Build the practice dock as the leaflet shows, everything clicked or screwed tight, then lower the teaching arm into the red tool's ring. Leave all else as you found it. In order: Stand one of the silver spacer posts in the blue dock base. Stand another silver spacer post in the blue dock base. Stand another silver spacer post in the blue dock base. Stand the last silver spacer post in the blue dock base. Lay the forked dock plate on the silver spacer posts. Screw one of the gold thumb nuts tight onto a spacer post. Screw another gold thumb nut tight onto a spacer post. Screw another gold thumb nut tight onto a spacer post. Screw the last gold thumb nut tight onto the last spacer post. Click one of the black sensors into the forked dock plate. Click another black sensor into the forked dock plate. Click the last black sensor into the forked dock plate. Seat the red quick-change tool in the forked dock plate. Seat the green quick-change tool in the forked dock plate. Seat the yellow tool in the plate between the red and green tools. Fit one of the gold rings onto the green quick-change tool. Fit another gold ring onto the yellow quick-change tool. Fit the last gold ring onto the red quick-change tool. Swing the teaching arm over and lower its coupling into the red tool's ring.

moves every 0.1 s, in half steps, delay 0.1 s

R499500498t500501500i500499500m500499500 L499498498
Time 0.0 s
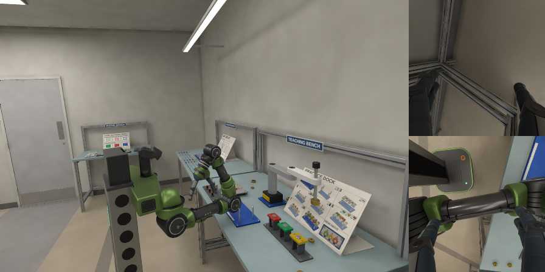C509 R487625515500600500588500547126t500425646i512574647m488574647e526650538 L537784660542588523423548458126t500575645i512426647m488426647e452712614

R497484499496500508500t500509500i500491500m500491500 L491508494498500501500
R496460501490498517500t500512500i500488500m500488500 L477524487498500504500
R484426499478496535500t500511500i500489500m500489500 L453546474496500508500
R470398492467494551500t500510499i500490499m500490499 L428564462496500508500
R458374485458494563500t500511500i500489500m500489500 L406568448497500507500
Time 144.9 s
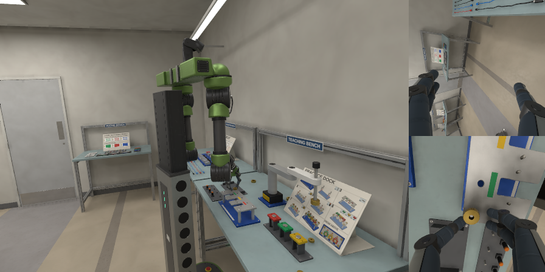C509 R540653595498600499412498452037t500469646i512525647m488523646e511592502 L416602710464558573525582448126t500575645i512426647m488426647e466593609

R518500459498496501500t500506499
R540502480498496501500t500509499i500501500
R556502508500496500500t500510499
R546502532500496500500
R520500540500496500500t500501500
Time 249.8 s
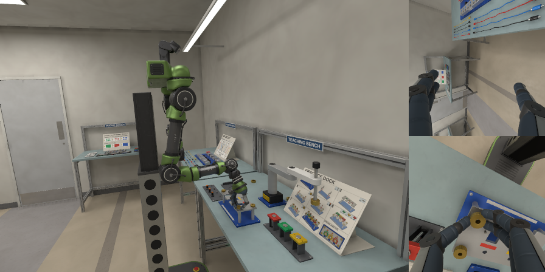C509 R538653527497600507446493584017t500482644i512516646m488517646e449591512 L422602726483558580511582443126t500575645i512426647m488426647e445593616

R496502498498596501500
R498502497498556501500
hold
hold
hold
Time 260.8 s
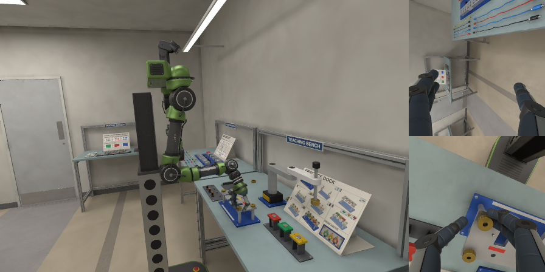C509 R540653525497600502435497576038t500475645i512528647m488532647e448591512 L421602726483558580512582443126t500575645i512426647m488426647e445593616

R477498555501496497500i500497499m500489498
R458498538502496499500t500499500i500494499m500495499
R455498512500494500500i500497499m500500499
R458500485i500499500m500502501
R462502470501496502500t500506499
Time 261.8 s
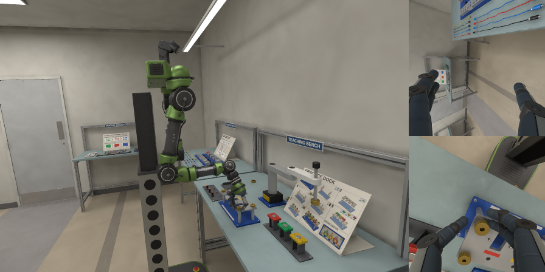C509 R537653523498600502430497571034t500477645i512525647m488531648e444590511 L421602726484558580512582443126t500575645i512426647m488426647e445593616

R532500529m500493499
R502500542499496498500m500490498
R472498551501496497500t500499500m500490498
R456498535500496500500i500495499m500496499
R454498507500494500500m500501500
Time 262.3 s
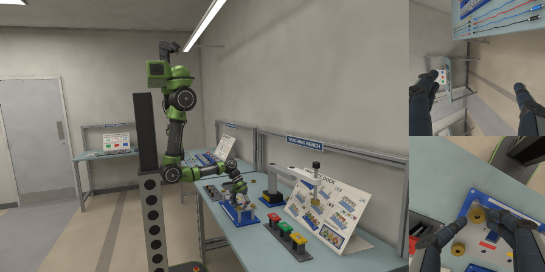C509 R537653531498600501428498569035t500472645i512525647m488523646e446590509 L422602726483558580511582443126t500575645i512426647m488426647e445593616

R462498483i500499500
R466502468501496502500t500506499
R493502454501496502500t500510499
R525502449t500510499
R545500467500494500500t500507499
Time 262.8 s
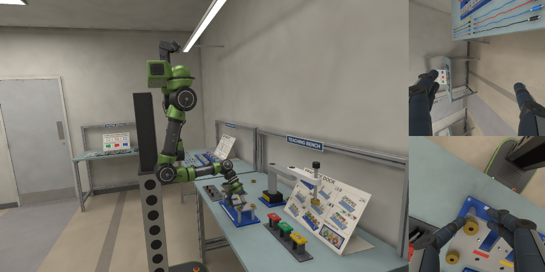C509 R534653525498600502425497567033t500475645i512525647m488525646e441589509 L421602726483558580512582443126t500575645i512426647m488426647e445593616

R547500494t500501500
R538500517499494498500t500498500i500501500
R530500530m500494499
R497500541499496498500m500490499
R468498549502496499500t500499500m500490499
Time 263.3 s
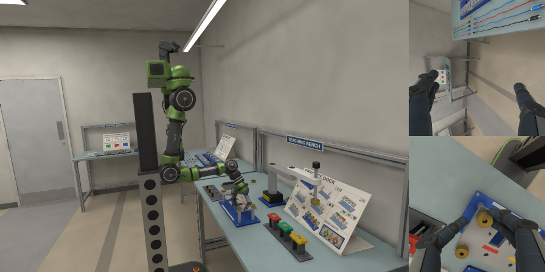C509 R540653527498600501423498564036t500475645i512529647m488527647e446591511 L421602726483558580512582443126t500575645i512426647m488426647e445593616

R454498532500494500500i500495499m500495499
R455498504m500499500
R462500480500496500500i500499500m500502500
R469500465501496502500t500507499
R497502453501496502500t500509498
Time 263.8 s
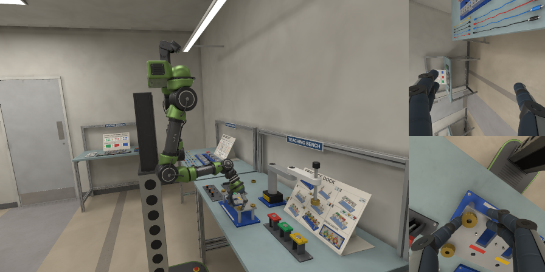C509 R534653529498600501421498561040t500467646i512525646m488524646e441589507 L422602726483558580511582443126t500575645i512426647m488426647e445593616

R531502450500494500500t500510498
R547500470t500507499
R545500498500496500500t500501500
R536500521500496500500t500498501
R527500532500494500500m500493499
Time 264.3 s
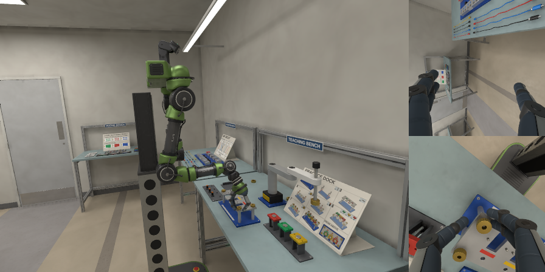C509 R539653524497600501419497559035t500477645i512525647m488532647e442589512 L421602726484558580512582443126t500575645i512426647m488426647e445593616

R495500542m500491499
R464498547501496497500t500499500m500490499
R452498528501496497500i500495499m500496499
R454498500500496500500i500498500m500500499
R464498476501494502500m500502500
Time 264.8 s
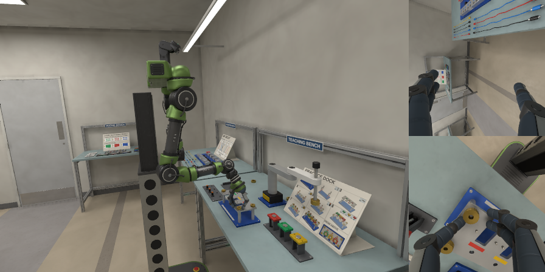C509 R536653531499600501417498555039t500468646i512525647m488523646e442589507 L422602726483558580511582443126t500575645i512426647m488426647e445593616

R466500465t500507499
R474500472t500510499
R481500484500498500500t500511499
Rt500509498
Rt500507498
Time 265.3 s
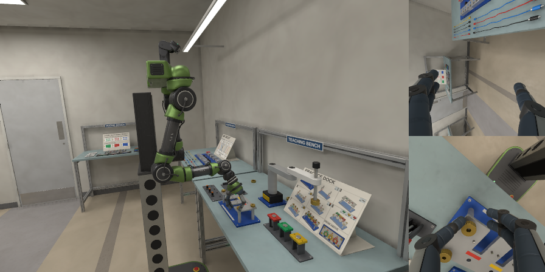C509 R531653526498600501416497554033t500475646i512525647m488525646e437587507 L421602726483558580512582443126t500575645i512426647m488426647e445593616

hold
hold
R528500484
R551502472500498500500t500502500
R560500481500496500500
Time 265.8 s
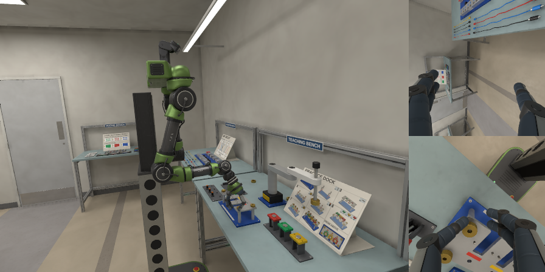C509 R534653524498600501415497553029t500478645i512525647m488525646e438588510 L421602726483558580512582443126t500575645i512426647m488426647e445593616

R548500503500494500500t500497501
R535500522t500496501
R524500535499494498500m500493499
R491500540m500490499
R460498544502496499500t500499500i500497499m500490499
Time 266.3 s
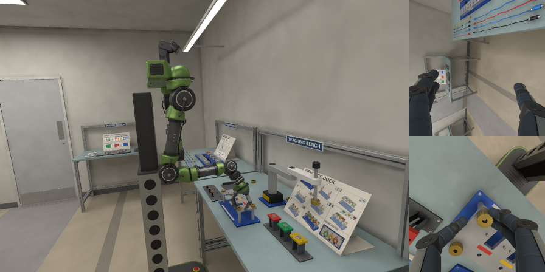C509 R541653527497600501413497550036t500475646i512529648m488527647e445590511 L421602726484558580512582443126t500575645i512426647m488426647e445593616

R448498523502496499500i500495499m500495500
R453498496m500501500
R465498473500496500500i500499500
R474502462501496502500t500506499
R504502456501494502500t500509498
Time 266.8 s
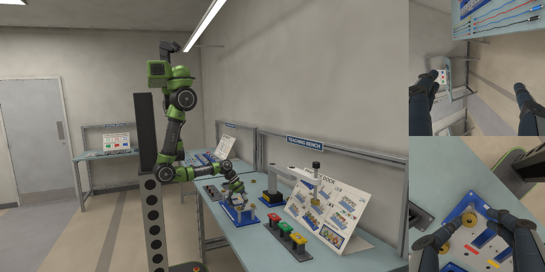C509 R534653528498600501412498547040t500467647i512525647m488525647e438588508 L422602726483558580511582443126t500575645i512426647m488426647e445593616

R538502457500494500500t500511498
R553500478t500508498
R547500504498496501500t500501500
R533500526500496500500t500498501
R520500537500494500500t500497501m500493499
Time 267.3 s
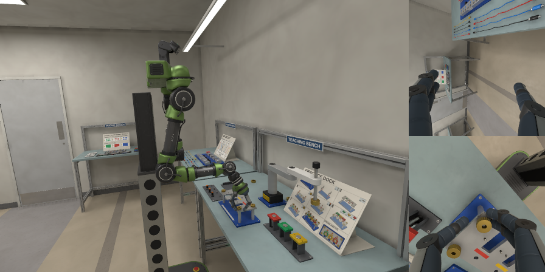C509 R540654525497600501410497544035t500476645i512525647m488532648e442590512 L421602726484558580512582443126t500575645i512426647m488426647e445593616

R488498540m500490498
R457496539501496497500m500490498
R447498522502496499500m500495499
R454498493500496500500m500500501
R468500471500496500500m500502501
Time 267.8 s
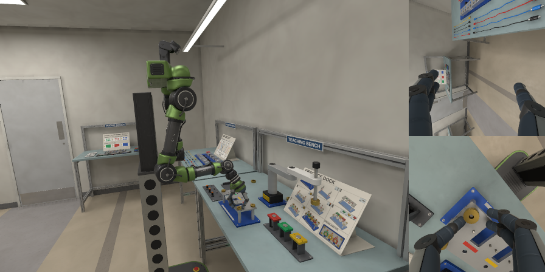C509 R536653530498600501409498541039t500468647i512525647m488523646e440588508 L422602726483558580511582443126t500575645i512426647m488426647e445593616

R477502460500496500500t500507499
R508502456501496502500t500509498
R541502460501496502500t500510498
R554500483500494500500t500508498
R544502508t500501500
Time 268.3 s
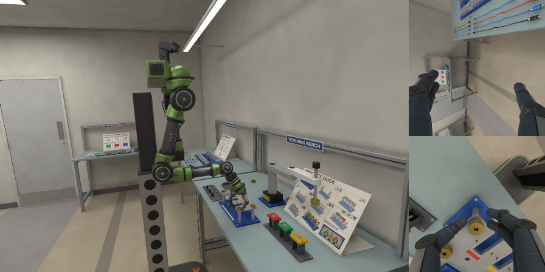C509 R538653523497600501408497538032t500476645i512525647m488526647e439589512 L421602726484558580512582443126t500575645i512426647m488426647e445593616

R529500528499494498500t500498501
R517500539500496500500t500497501
R486498539500496500500m500490498
R456496538502496499500m500491498
R445498516
